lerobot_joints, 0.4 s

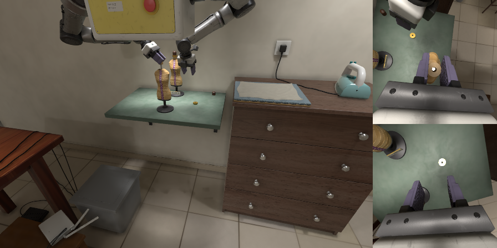R joints 84 14 -124 111 49 -71 -55, 434 -38 1045, 37 -8 -93, -21 -98 0, 47. L joints 48 55 -77 129 -105 45 -25, 348 98 1125, 0 -71 -70, -100 0 0, 24. Torso joints 573. Base. Camera -642 -305 1340, 83 23 -51, 25 -97 -3
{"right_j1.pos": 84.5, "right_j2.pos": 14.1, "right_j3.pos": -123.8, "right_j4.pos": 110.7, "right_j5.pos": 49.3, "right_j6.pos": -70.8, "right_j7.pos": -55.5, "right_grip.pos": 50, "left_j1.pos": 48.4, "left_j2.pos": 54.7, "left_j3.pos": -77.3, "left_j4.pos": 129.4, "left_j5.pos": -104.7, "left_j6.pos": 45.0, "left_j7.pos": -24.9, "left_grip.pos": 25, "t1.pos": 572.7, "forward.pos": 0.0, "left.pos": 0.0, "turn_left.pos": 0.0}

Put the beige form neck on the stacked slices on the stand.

{"right_j1.pos": 84.5, "right_j2.pos": 14.1, "right_j3.pos": -123.8, "right_j4.pos": 110.7, "right_j5.pos": 49.3, "right_j6.pos": -70.8, "right_j7.pos": -55.5, "right_grip.pos": 50, "left_j1.pos": 47.5, "left_j2.pos": 54.5, "left_j3.pos": -77.7, "left_j4.pos": 128.5, "left_j5.pos": -105.3, "left_j6.pos": 44.3, "left_j7.pos": -25.7, "left_grip.pos": 19, "t1.pos": 572.7, "forward.pos": 0.0, "left.pos": -0.1, "turn_left.pos": 0.0}
